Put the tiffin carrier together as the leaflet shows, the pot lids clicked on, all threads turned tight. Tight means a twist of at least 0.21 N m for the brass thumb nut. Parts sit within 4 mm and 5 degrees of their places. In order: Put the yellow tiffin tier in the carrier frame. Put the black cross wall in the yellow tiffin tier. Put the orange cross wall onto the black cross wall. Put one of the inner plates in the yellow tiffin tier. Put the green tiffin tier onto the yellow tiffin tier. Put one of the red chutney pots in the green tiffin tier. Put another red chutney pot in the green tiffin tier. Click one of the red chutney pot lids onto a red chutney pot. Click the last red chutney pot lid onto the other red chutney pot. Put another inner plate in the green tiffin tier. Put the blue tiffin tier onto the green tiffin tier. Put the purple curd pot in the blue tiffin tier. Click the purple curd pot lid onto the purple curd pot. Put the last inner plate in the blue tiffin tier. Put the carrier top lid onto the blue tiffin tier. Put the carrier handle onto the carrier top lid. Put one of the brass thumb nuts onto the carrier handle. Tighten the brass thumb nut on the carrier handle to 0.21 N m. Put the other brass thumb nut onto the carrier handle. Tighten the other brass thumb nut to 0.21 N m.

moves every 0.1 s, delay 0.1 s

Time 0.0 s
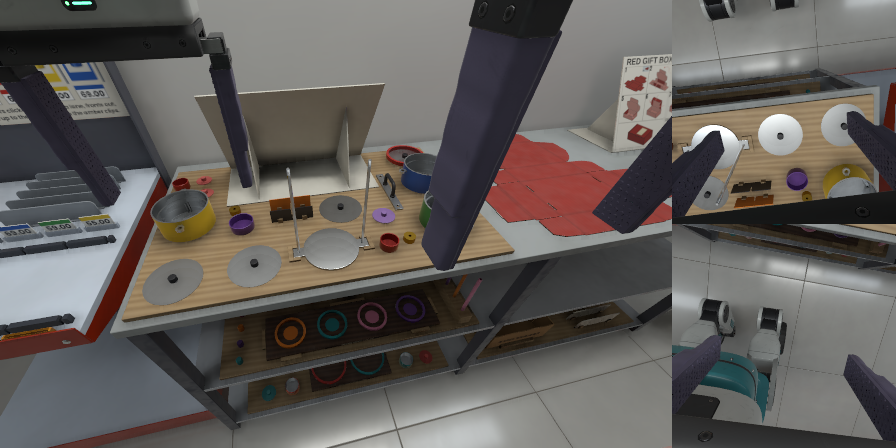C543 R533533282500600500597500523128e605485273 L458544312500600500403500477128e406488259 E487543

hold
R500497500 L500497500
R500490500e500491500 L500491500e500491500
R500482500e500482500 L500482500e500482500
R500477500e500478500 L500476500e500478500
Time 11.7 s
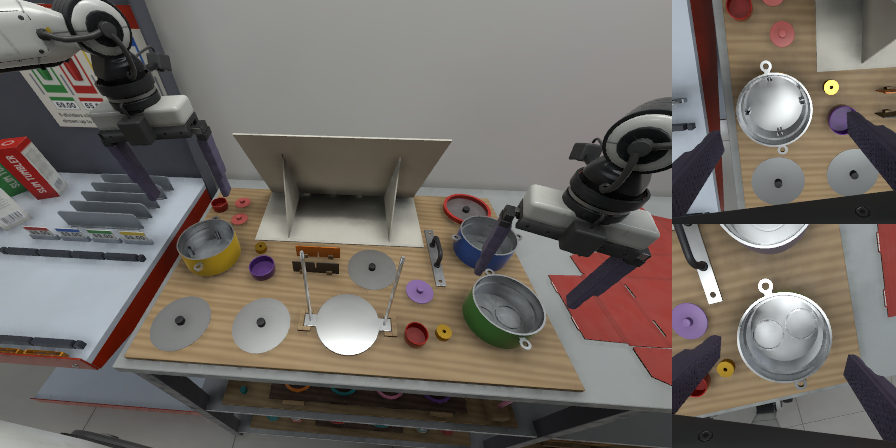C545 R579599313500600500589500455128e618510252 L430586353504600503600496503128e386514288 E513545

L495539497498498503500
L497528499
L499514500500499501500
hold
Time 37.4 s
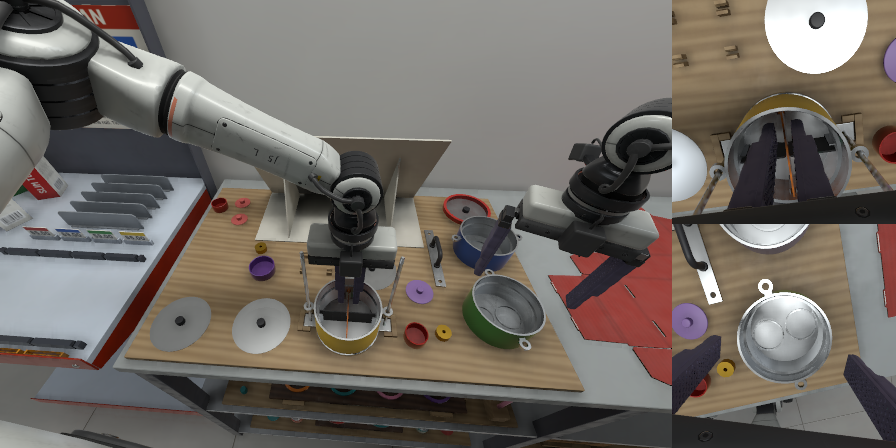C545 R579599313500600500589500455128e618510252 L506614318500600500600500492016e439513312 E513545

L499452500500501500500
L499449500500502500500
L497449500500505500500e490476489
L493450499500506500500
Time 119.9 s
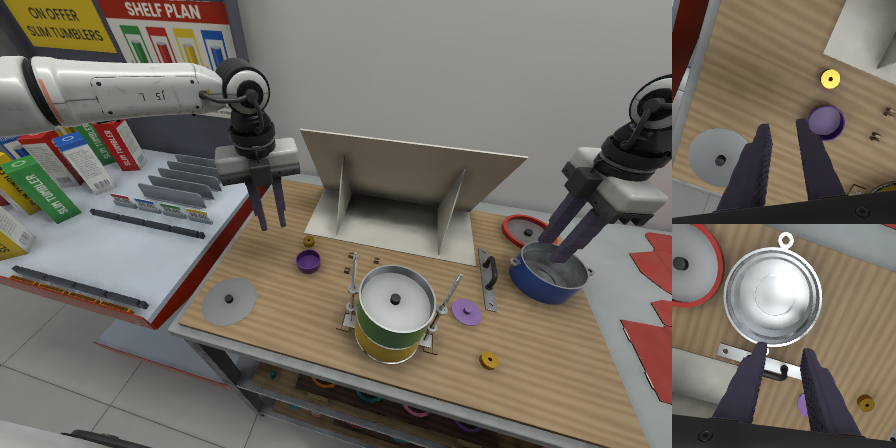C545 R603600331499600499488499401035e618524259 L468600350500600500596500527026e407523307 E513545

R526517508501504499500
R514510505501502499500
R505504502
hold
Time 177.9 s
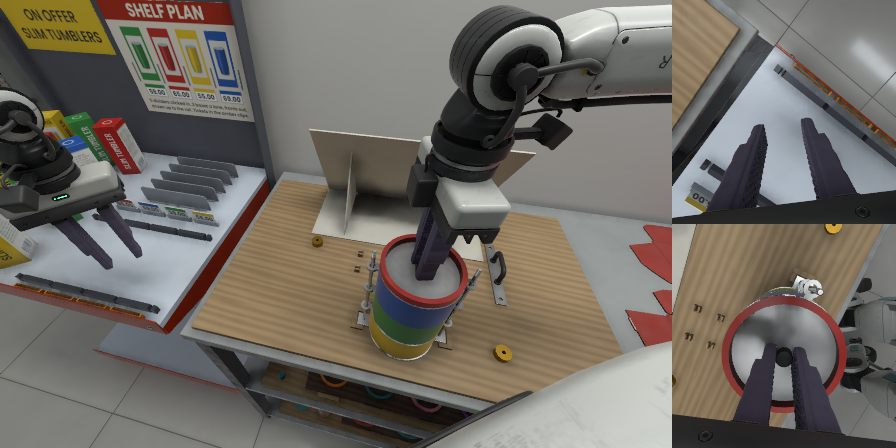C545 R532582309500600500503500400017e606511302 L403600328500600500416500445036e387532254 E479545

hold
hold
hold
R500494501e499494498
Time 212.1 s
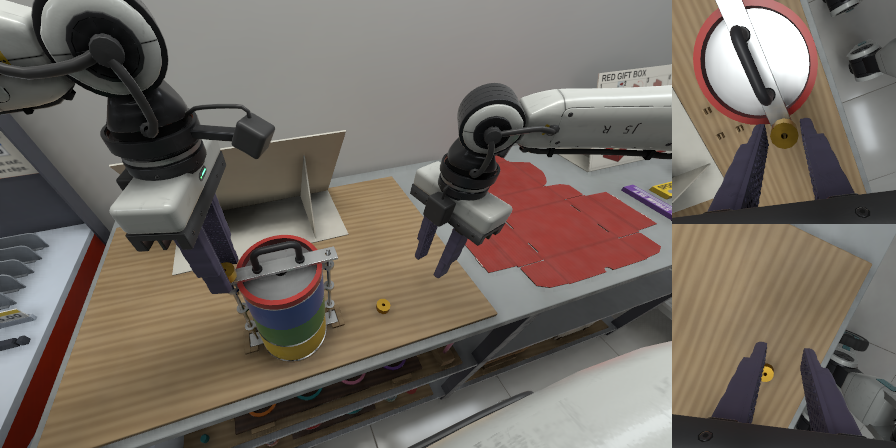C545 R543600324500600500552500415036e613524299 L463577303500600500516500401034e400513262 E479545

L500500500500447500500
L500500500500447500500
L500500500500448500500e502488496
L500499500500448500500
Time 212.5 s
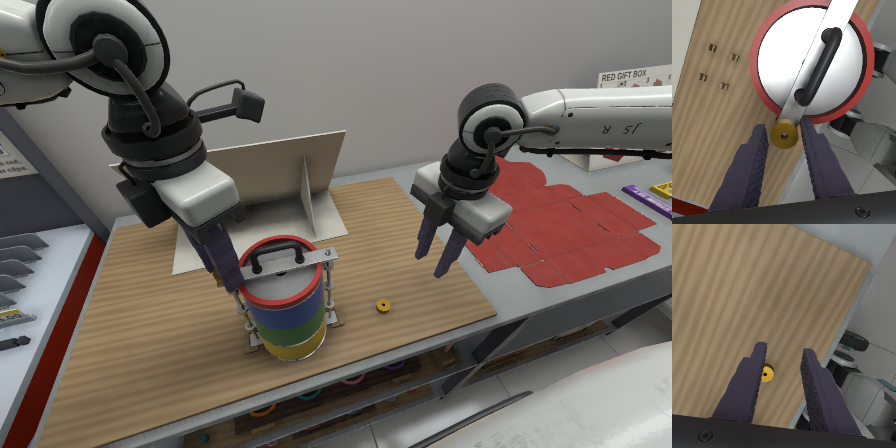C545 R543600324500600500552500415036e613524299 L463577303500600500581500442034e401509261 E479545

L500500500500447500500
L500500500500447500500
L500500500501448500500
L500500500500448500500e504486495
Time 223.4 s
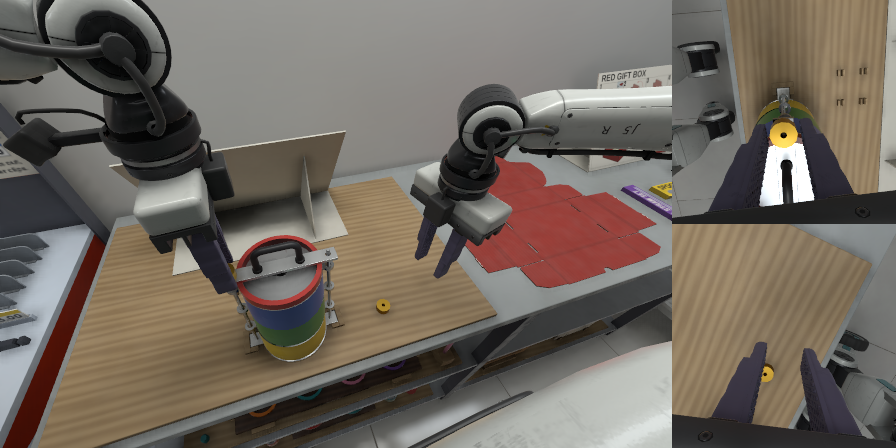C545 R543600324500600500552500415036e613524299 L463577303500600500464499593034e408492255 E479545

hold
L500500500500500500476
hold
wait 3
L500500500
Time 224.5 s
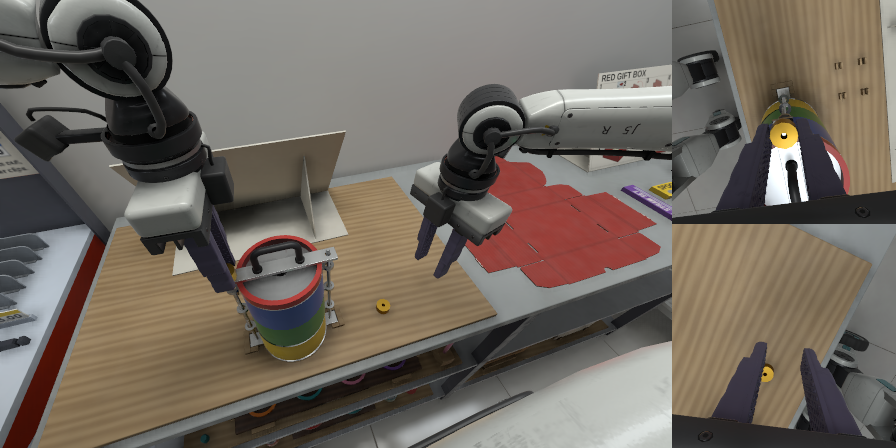C545 R543600324500600500552500415036e613524299 L463577303500600500485500599027e407493255 E479545

L500500500500552500500
L500500500500552500500
L500500500500552500500
L500500500500552500500
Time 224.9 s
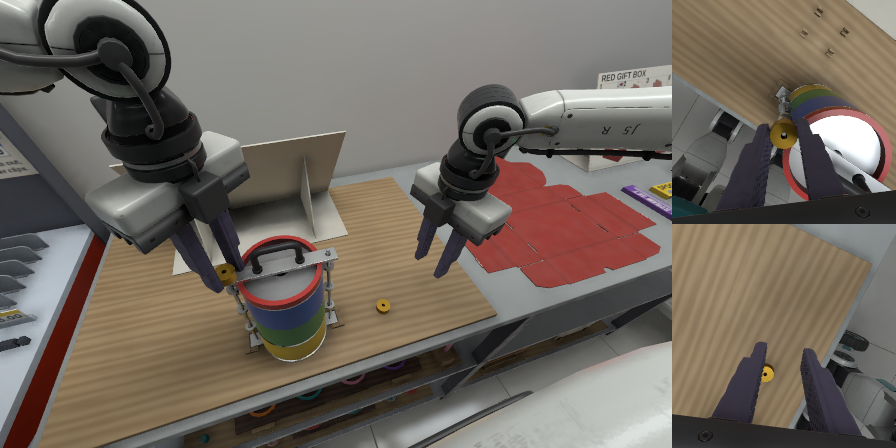C545 R543601324500600500552500415036e613524299 L463577303500600500558500581027e404499257 E479545

L500500500500552500500
L500500500500552500500
L500500500500552500500e498509503
L500500500500552500500
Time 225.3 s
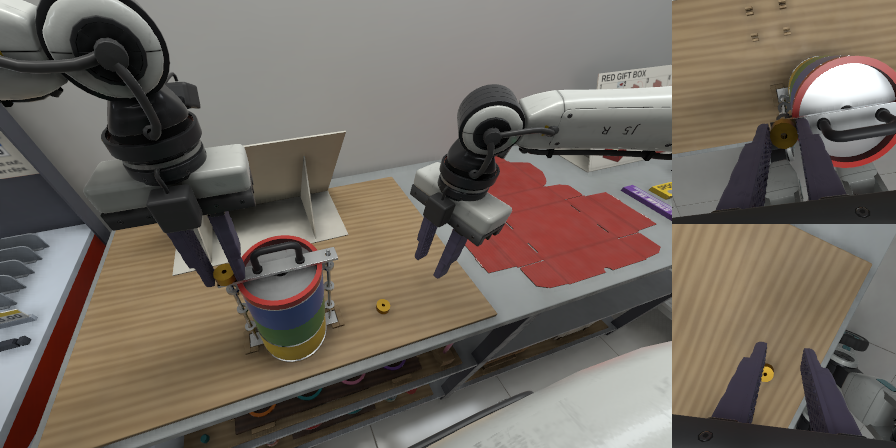C545 R543601324500600500552500415036e613524299 L463577303500600500599500516027e402505259 E479545

L500500500500552500500
L500500500500552500500
L500500500500552500500
L500500500500552500500
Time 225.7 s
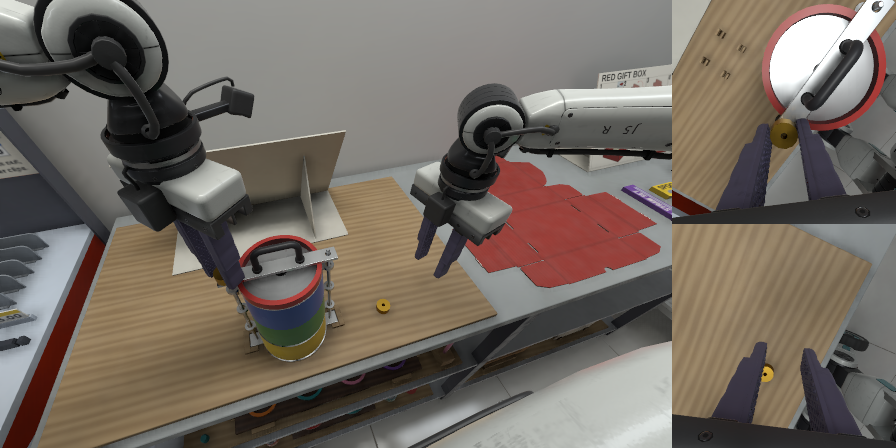C545 R543600324500600500552500415036e613524299 L463577303500600500581500442027e401509261 E479545

L500500500500552500500e499506502
L500499500500552500500
L500499500500552500500
L500499500500552500500
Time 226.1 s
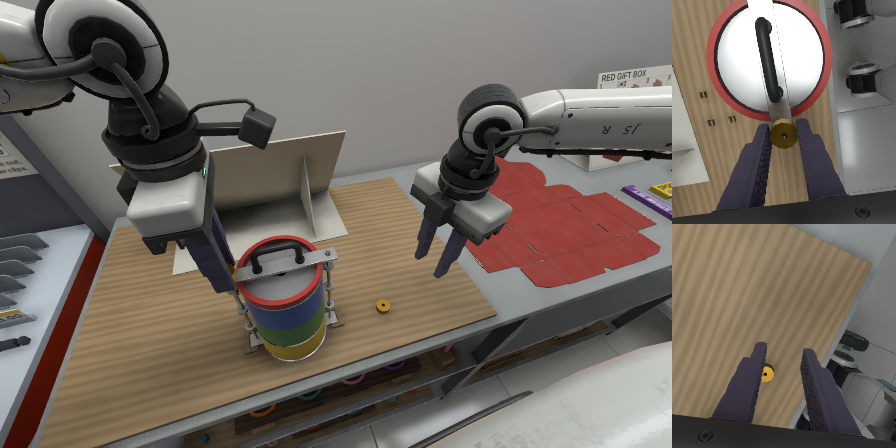C545 R543600324500600501552500415036e613524299 L463577303500600500507500400027e400514262 E479545

L500499500500552500500
L500499500500552500500
L500499500500552500500e499505501
L500499500500552500500
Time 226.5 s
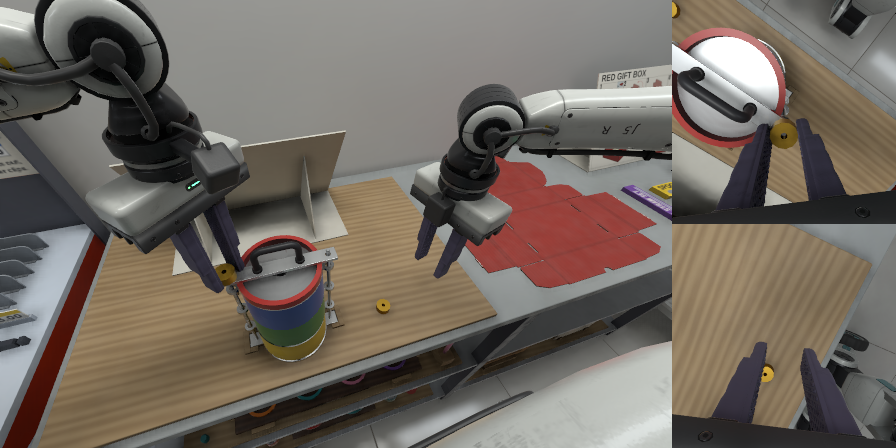C545 R543600324500600500552500415036e613524299 L463577303500600500435500424027e400518263 E479545

L500499500500552500500
L500499500500552500500
L500499500500552500500
L500499500500552500500
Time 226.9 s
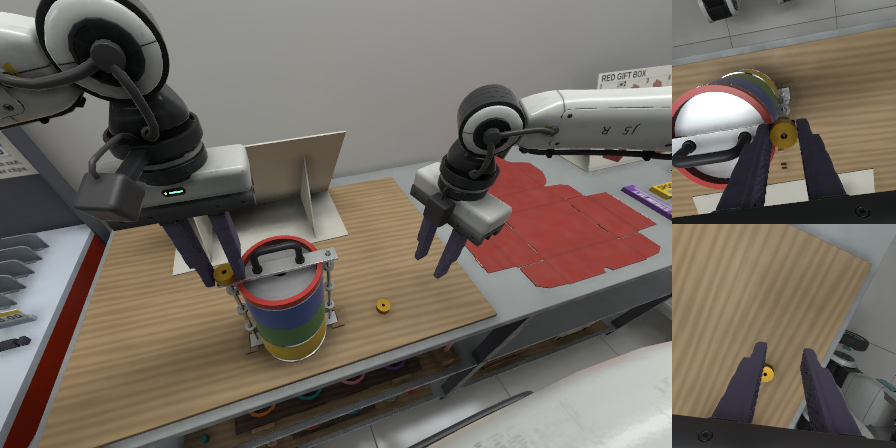C545 R543601324500600500552500415036e613524299 L463577303500600500402500483027e400521264 E479545

L500499500500552500500
L500499500500552500500e499504500
L500499500500543500500
L500499500500522500500
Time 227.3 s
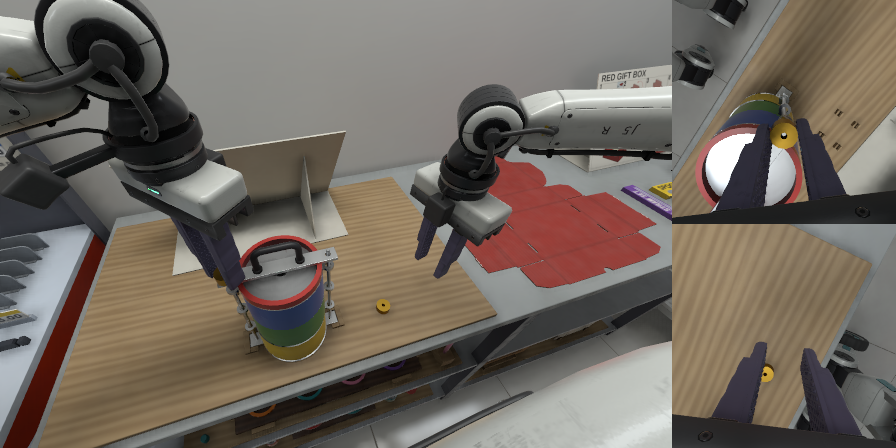C545 R543601324500600500552500415036e613524299 L463577303500600500418500557027e400524265 E479545

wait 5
L500498500
hold
hold
L500498500500500500510
L500498500500500500507
hold
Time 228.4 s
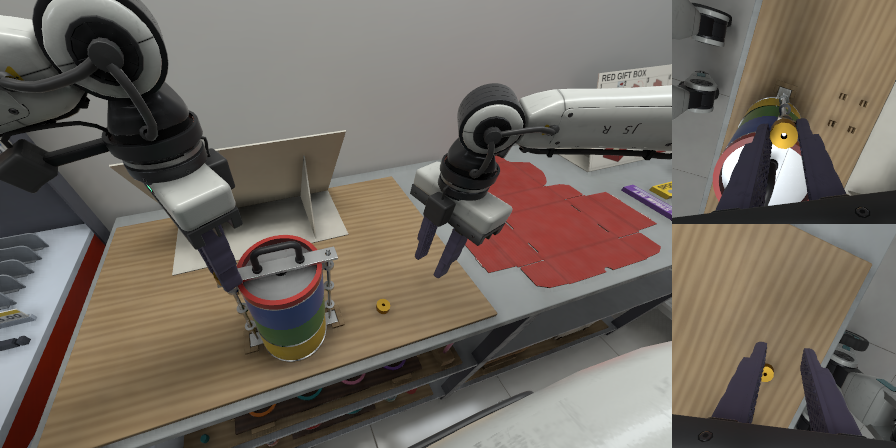C545 R543600324500600500552500415036e613524299 L463577303500600500431500572027e400524265 E479545

hold
hold
hold
L500500500500490500500
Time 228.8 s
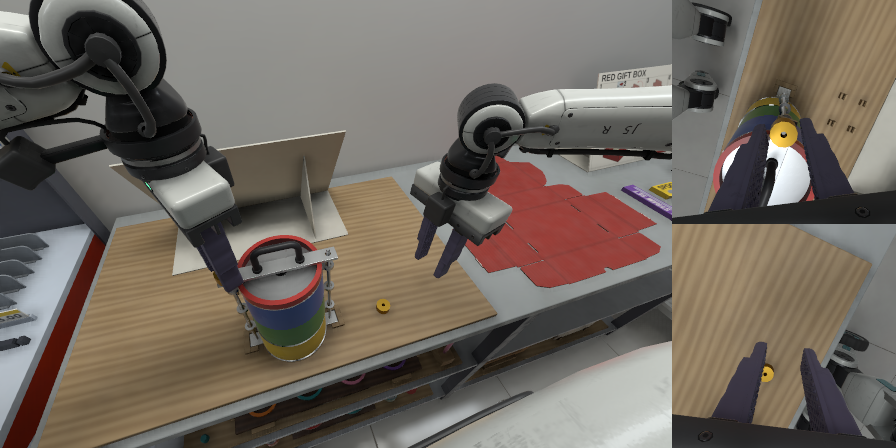C545 R543600324500600501552500415036e613524299 L463577303500600500431500572034e400524265 E479545

L500500500500468500500
L500500500500452500500
L500501500500446499500e500492498
L500500500500445499500
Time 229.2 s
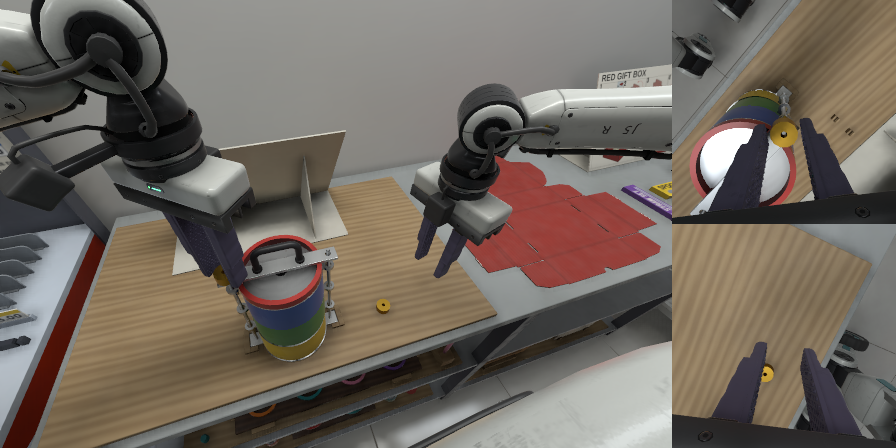C545 R543600324500600500552500415036e613524299 L463577303500600500404500528034e400522265 E479545

L500500500500445500500
L500500499500445500500
L500500500500445500500
L500500500500445500500e500490497
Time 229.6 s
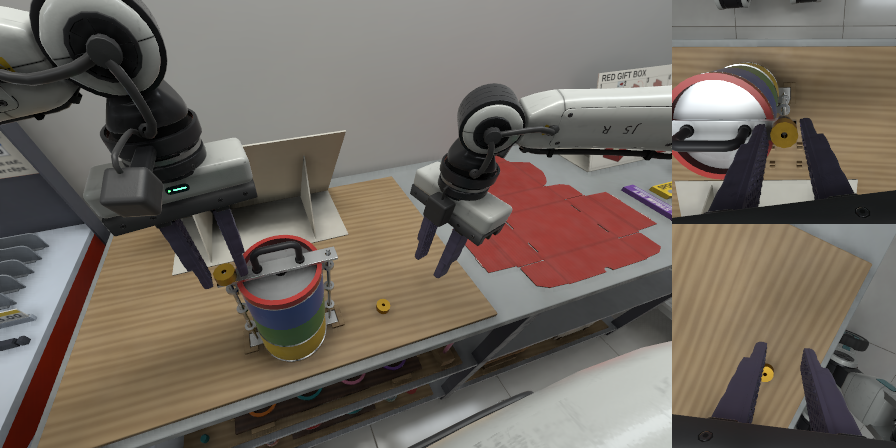C545 R543600324500600500552500415036e613524299 L463577303499600500420500440034e400518263 E479545

L500500500500445499500
L500499500500445499500
L500500500500446500500
L500500500500446500500
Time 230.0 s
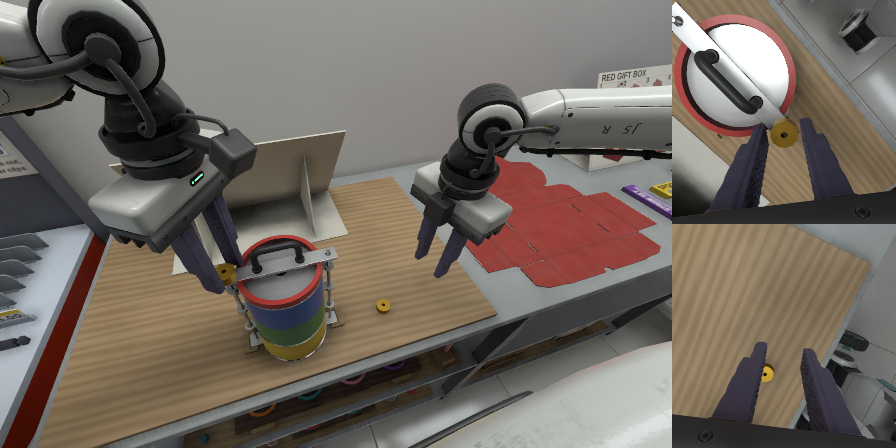C545 R543600324500600500552500415036e613524299 L463577303500600500480500402034e400515263 E479545

L501500500500445500500e501489497
L500500500500445500500
L500500500500445500500
L500500500500445499500
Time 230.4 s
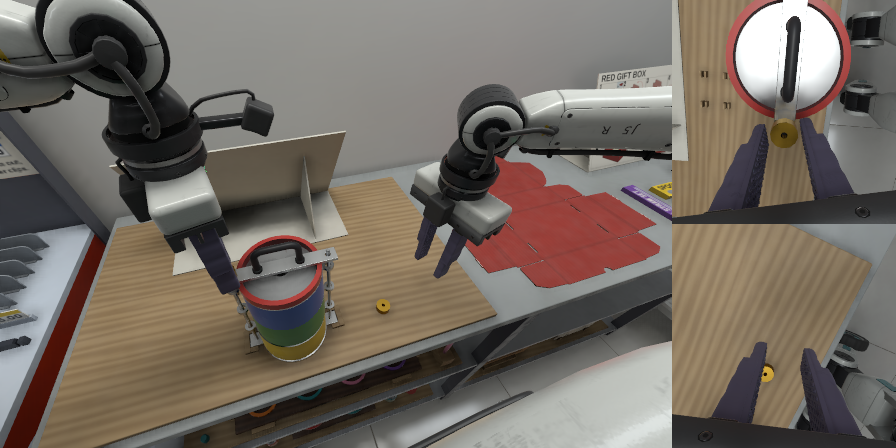C545 R543601324500600501552500415036e613524299 L463577303500600500567500425034e401511261 E479545

L500500500500445500500e502487495
L500500500500445500500
L500499500500445500500
L500500500500445500500
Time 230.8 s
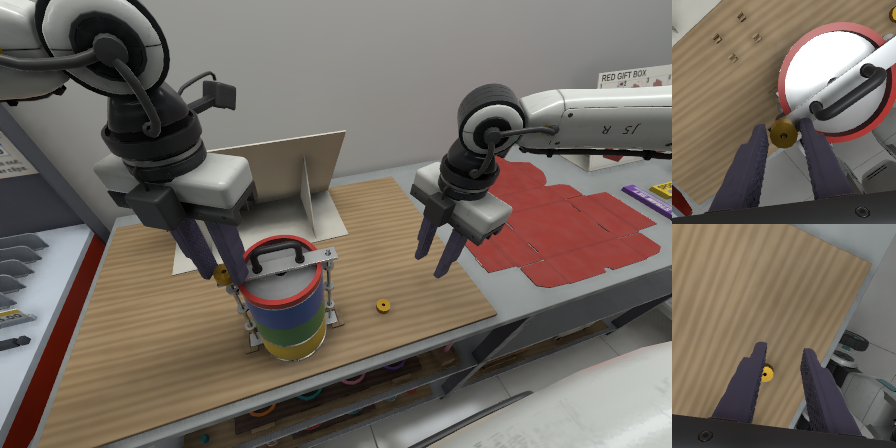C545 R543600324500600500552500415036e613524299 L463577303500600500599500488034e402506260 E479545

L500500500500446500500
L500500500500446500500
L500500500500445500500e506484494
L500500499500445500500
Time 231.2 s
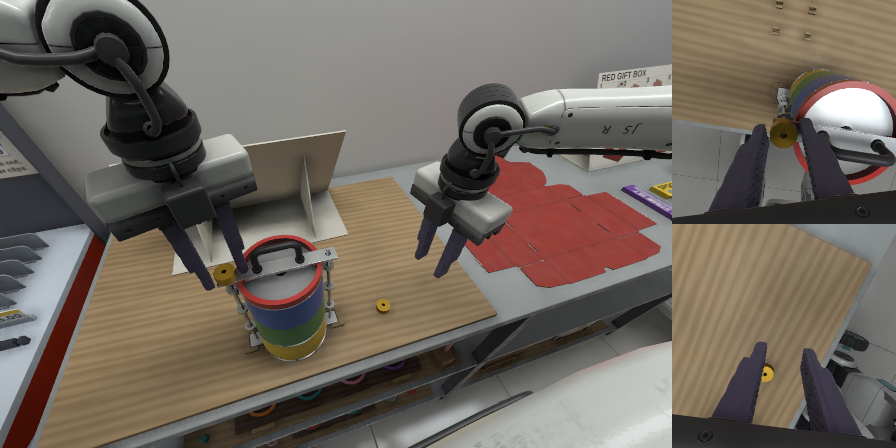C545 R543600324500600500552500415036e613524299 L463577303500600500576500565034e403502258 E479545

L500499500500445500500
L500500500500456500500
L500500500500477500500
hold
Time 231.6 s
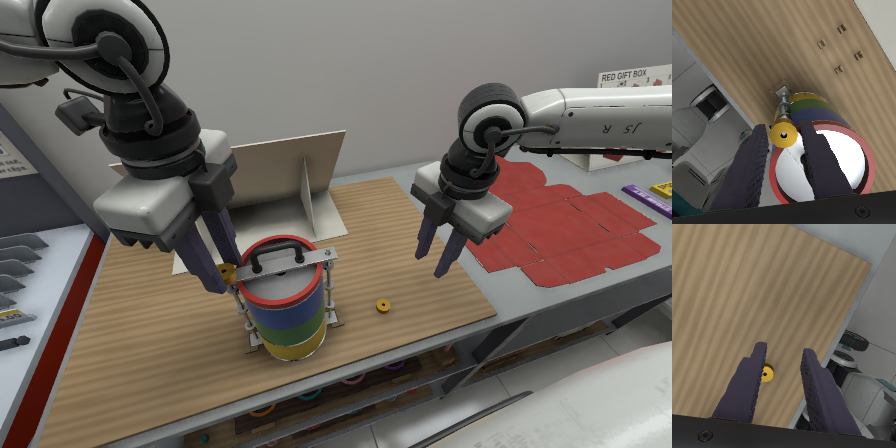C545 R543600324500600500552500415036e613524299 L463577303500600500516500599034e406495256 E479545

hold
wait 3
L500501500
hold
hold
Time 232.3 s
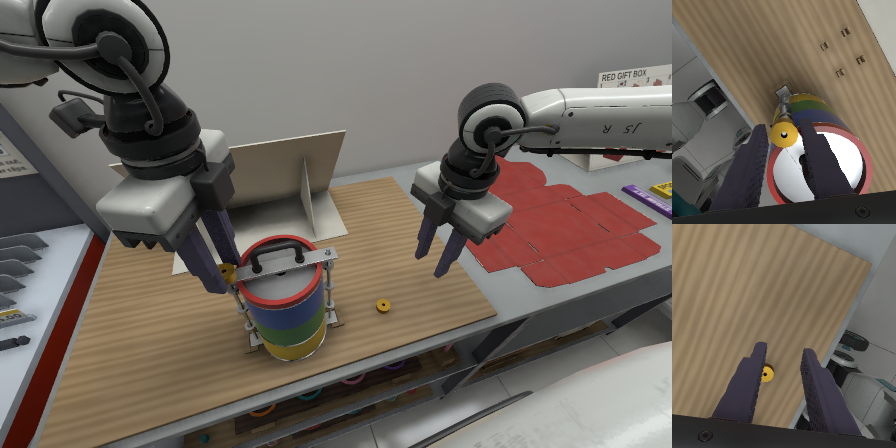C545 R543600324500600500552500415036e613524299 L463577303500600500514500599034e406495256 E479545

hold
L500500500500500500476
hold
hold
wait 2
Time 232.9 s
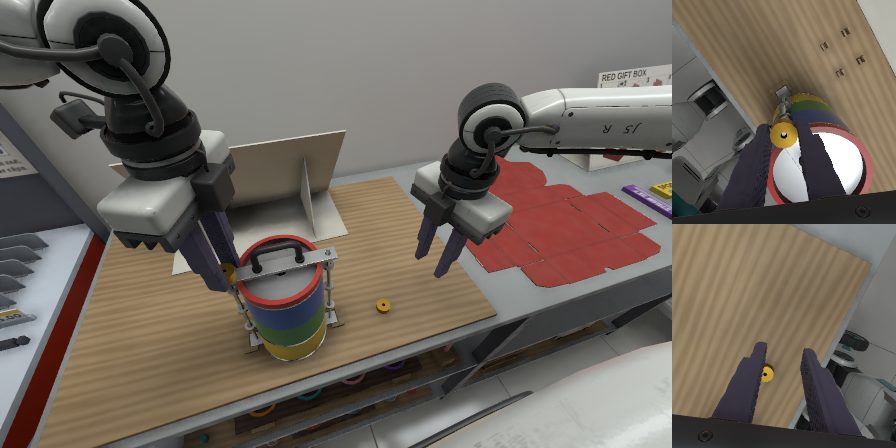C545 R543600324500600500552500415036e613524299 L463577303500600500514500599027e406495256 E479545

hold
L500500500500510500500
L500500500500530500500
L500500500500545500500
L500500500500550500500
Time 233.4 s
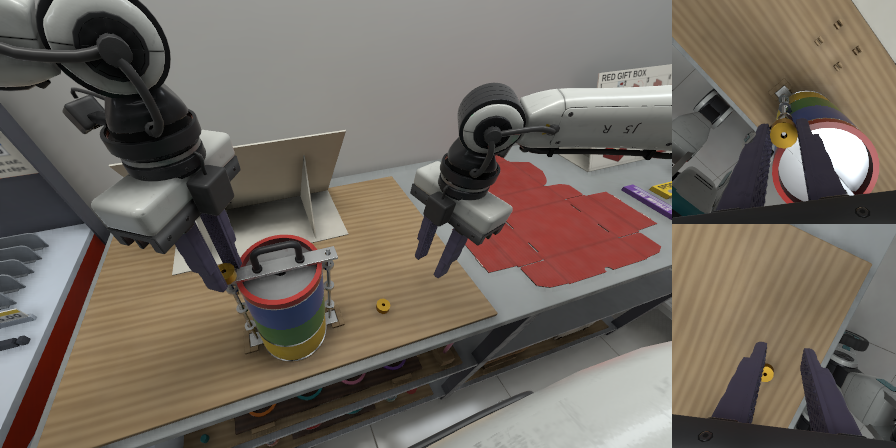C545 R543600324500600500552500415036e613524299 L463577303500600500534500594027e405497257 E479545

L500500500500551500500
L500500500500551500500
L500500500500551500500e497509503
L500500500500551500500
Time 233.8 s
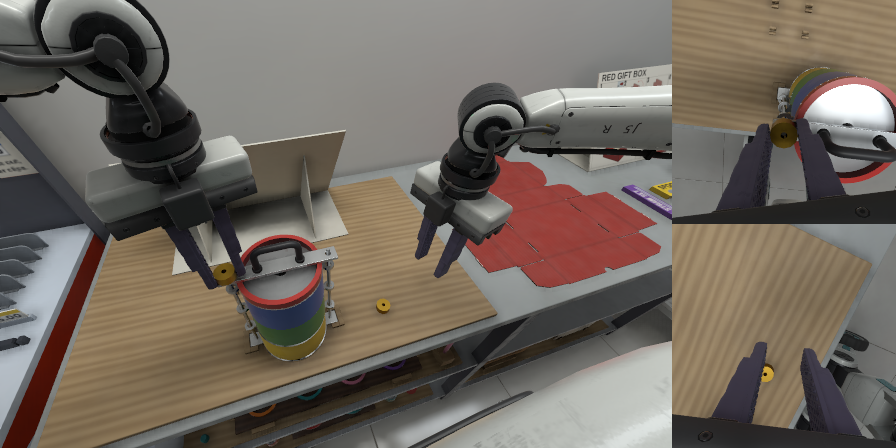C545 R543600324500600500552500415036e613524299 L463577303500600500593500536027e402504259 E479545

L500500500500551500500
L500500500500550500500
L500500500500551500500
L500500500500551500500
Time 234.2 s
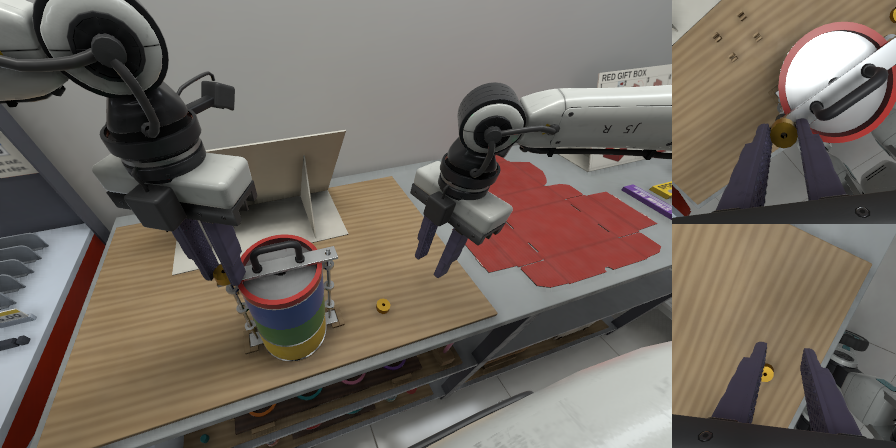C545 R543600324500600500552500415036e613524299 L463577303500600500595500470027e401507260 E479545

L500500500500551500500e498507502
L500500500500551500500
L500500500500551500500
L500500500500551500500
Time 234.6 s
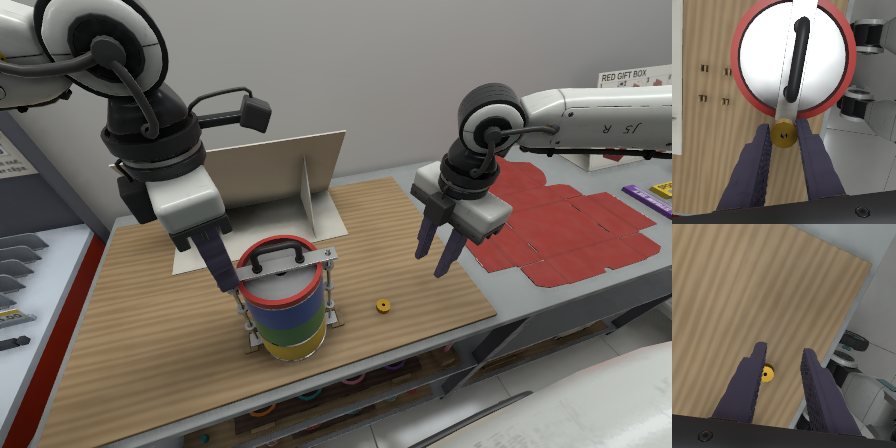C545 R543600324500600501552500415036e613524299 L463577303500600500548500412027e400512261 E479545

L500500500500551500500
L500499500500551500500
L500499500500551500500e499505501
L500499500500551500500
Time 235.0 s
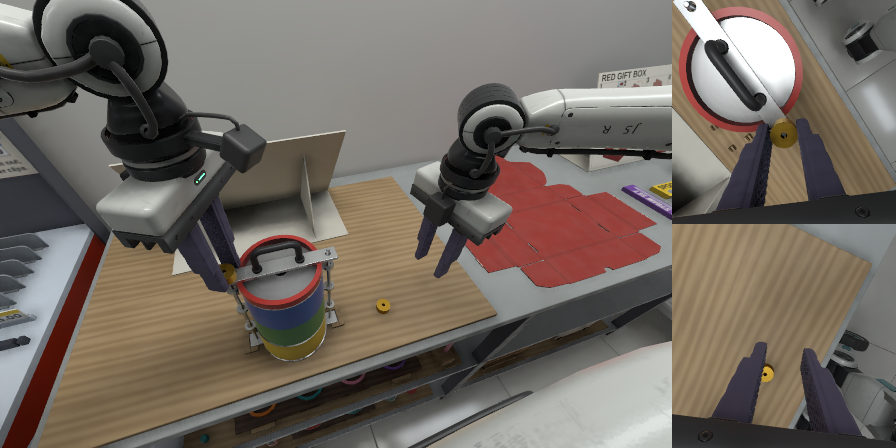C545 R543600324500600500552500415036e613524299 L463577303500600500474500404027e400516263 E479545

L500499500500551500500
L500499500500552500500
L500499500500552500500
L500499500500552500500
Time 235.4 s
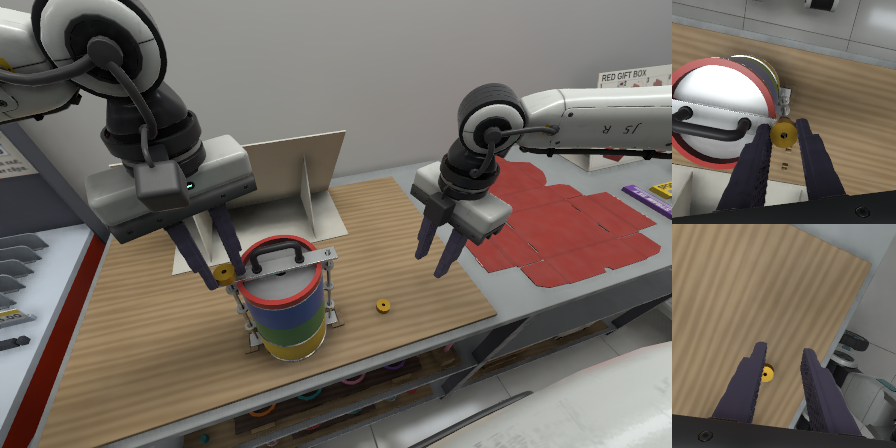C545 R543600324500600500552500415036e613524299 L463577303500600500414500448027e400519263 E479545

L500500500500543500500e501501501
L500500499500522500500
hold
L500500499
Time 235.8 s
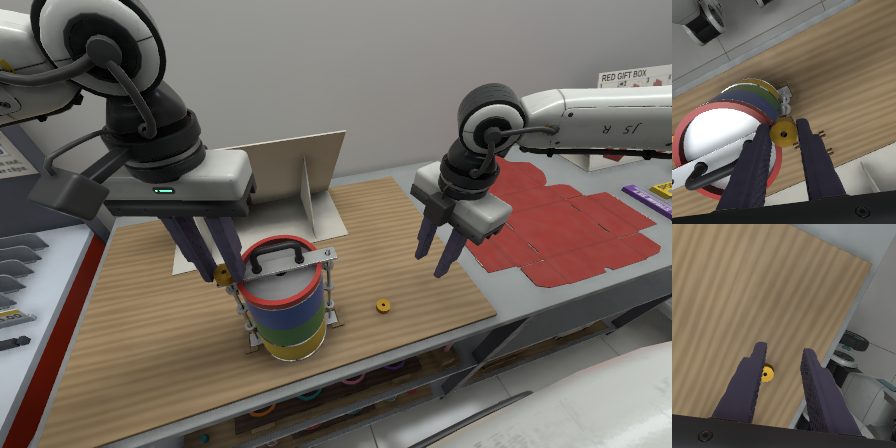C545 R543600324500600500552500415036e613524299 L463577303500600500400500502027e400521264 E479545

hold
R500500500500500500510 L500500499500501500510
L500500499500501500507
hold
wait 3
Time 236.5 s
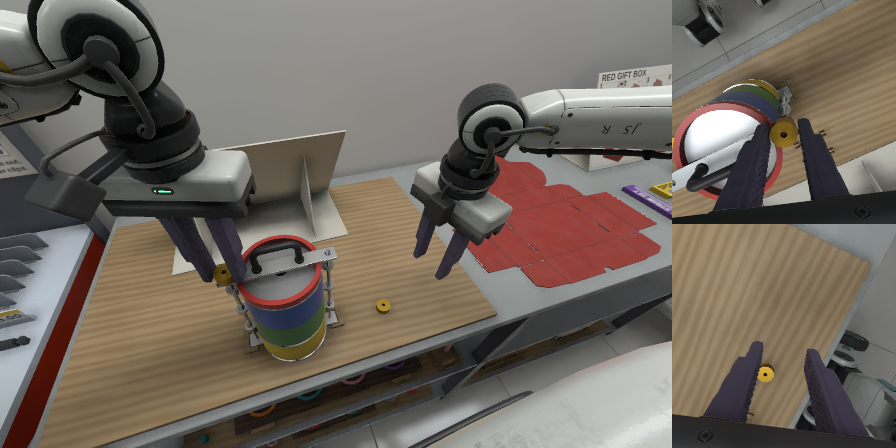C545 R543600324500600500552500415046e613524299 L463577303500600500400500503034e399520264 E479545

R497502499 L500496500
R491508497 L500487500
R484515495 L494480498
R476523493 L480479494
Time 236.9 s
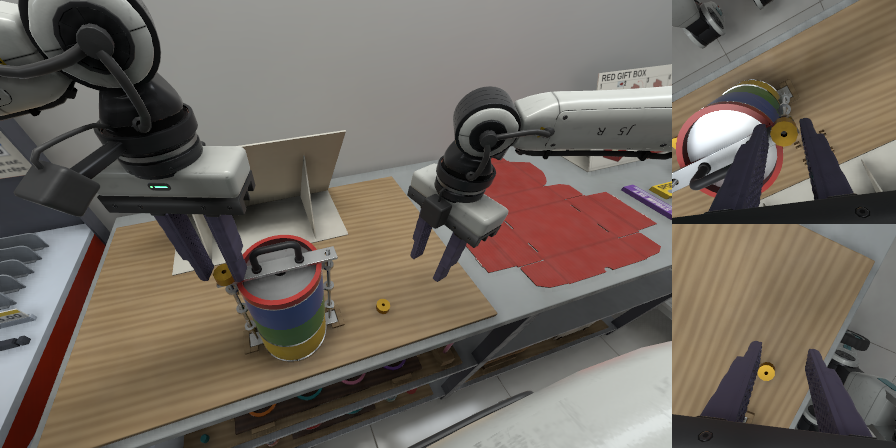C545 R541602324500600501552500415046e612524301 L463574303500600500400500503034e400519264 E479545

R471527491500499500500 L467487490
R469528490e469501523 L459500487
R473525492500499501500e471503519 L456511485
R481520495500499501500e479504513 L455514485
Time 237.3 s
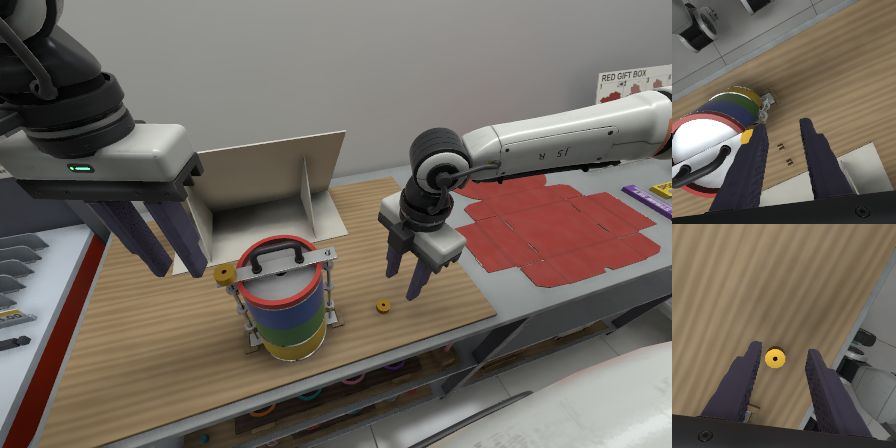C545 R530613320501600500553500415046e600524310 L451569299501600501400500503034e391519256 E479545

R490513497 L455514485
R497506499 L456513485
R500501500 L462513487
L474512491
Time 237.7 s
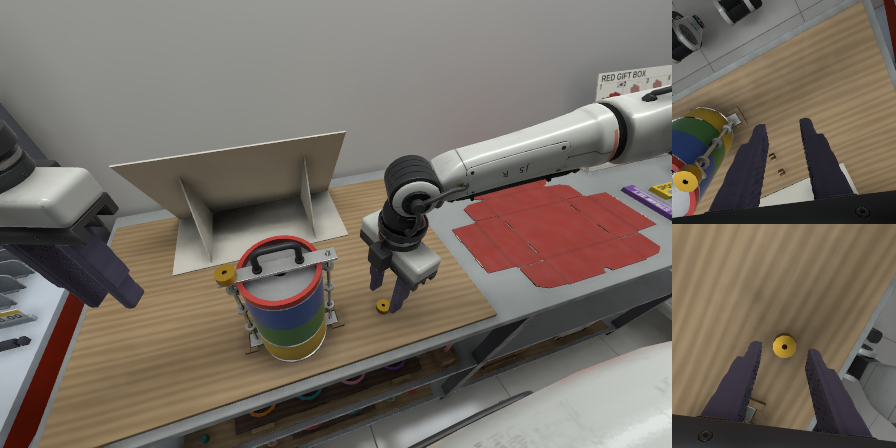C545 R524619319500600500554500416046e594526314 L431576292501600501400501504034e378525240 E479545

L485509495
R500500500
hold
L500500500
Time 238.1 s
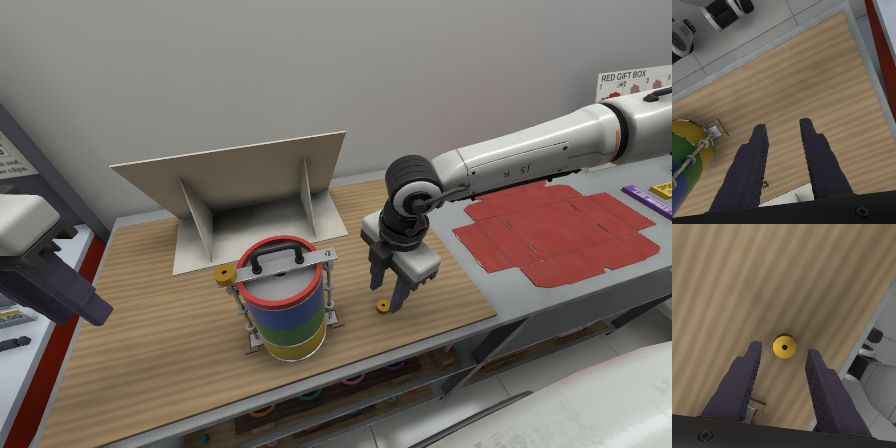C545 R524619319500600500554500416046e595526314 L423579290501600500400501504034e375528234 E479545

hold
R500504500
R500511500
R500516500
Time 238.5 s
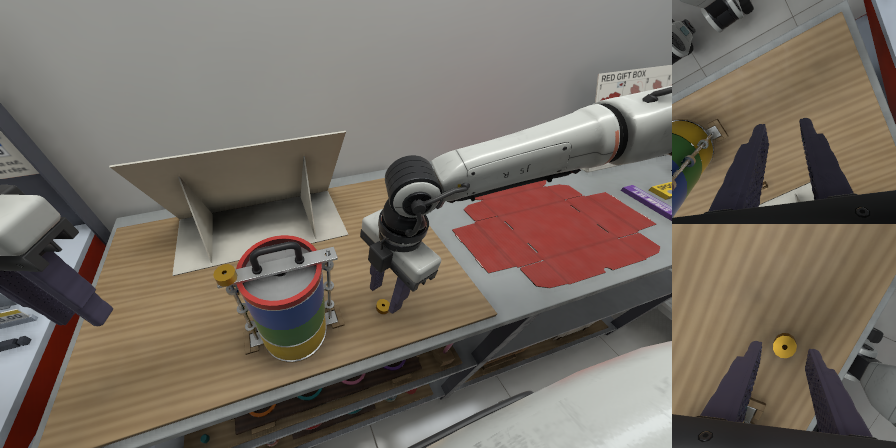C545 R524620319500600500554500416046e594526314 L423579290500600500400500503034e375528234 E479545

R500516499
R500514500
R500512500
R500509500
